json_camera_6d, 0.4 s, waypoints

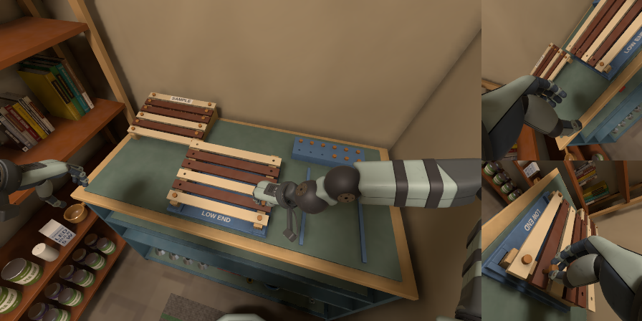R 67 122 631, 5 44 90, -86 -44 26, 6, tips 11 29 105, 20 48 106, 5 48 105, -8 36 47. L -379 72 485, 1 65 76, -34 71 -61, 45, tips 13 -11 104, 18 -68 105, 3 -68 106, -11 -68 102. Base. Head 0 49. Camera 671, 0 -66 -75
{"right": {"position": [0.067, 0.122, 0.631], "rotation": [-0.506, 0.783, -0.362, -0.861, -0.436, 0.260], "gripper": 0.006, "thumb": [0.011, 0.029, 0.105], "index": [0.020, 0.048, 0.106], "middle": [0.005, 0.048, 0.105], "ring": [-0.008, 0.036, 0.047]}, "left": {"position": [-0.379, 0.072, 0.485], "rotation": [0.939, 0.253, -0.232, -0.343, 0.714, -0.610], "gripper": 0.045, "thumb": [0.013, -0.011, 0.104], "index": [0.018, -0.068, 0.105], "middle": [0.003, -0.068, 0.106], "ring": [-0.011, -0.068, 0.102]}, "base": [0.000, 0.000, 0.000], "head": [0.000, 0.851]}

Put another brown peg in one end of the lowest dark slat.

{"right": {"position": [0.069, 0.128, 0.643], "rotation": [-0.506, 0.783, -0.361, -0.861, -0.436, 0.260], "gripper": 0.000, "thumb": [0.014, 0.044, 0.100], "index": [0.018, 0.038, 0.102], "middle": [0.005, 0.044, 0.103], "ring": [-0.008, 0.036, 0.047]}, "left": {"position": [-0.379, 0.072, 0.485], "rotation": [0.939, 0.253, -0.232, -0.343, 0.714, -0.610], "gripper": 0.045, "thumb": [0.013, -0.010, 0.104], "index": [0.018, -0.068, 0.105], "middle": [0.003, -0.068, 0.106], "ring": [-0.011, -0.068, 0.102]}, "base": [0.000, 0.000, 0.000], "head": [-0.002, 0.849]}
